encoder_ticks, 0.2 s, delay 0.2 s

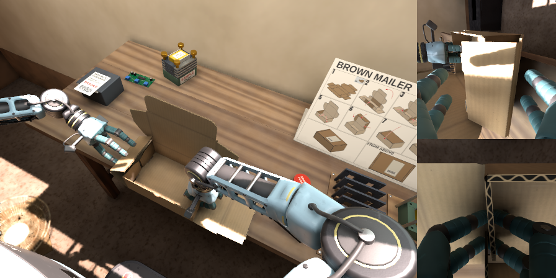R joints 105 34 -123 114 -93 62 168, 417 -112 854, 8 1 -100, 0 100 1, 0, tips 18 -2 126, 19 11 126, -19 6 125, -19 -7 125. L joints 47 75 -64 112 -45 53 99, 407 151 929, 0 -87 -50, 1 50 -87, 90, tips 18 53 131, 19 -53 131, -19 -53 131, -19 53 131. Torso joints 674. Base. Camera 172 -205 1512, 55 22 -81, 43 -90 5
3246,2440,650,3350,993,2748,3962,0,18,-2,126,19,11,126,-19,6,125,-19,-7,125,2584,2896,1316,3317,1533,2656,3169,90,18,53,131,19,-53,131,-19,-53,131,-19,53,131,674,0,0,2048

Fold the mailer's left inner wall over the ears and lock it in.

3233,2454,639,3356,969,2719,3964,0,18,8,121,19,-5,120,-19,-8,117,-19,7,117,2590,2890,1312,3323,1515,2652,3186,68,18,41,131,19,-41,131,-19,-42,131,-19,41,131,673,0,0,2048
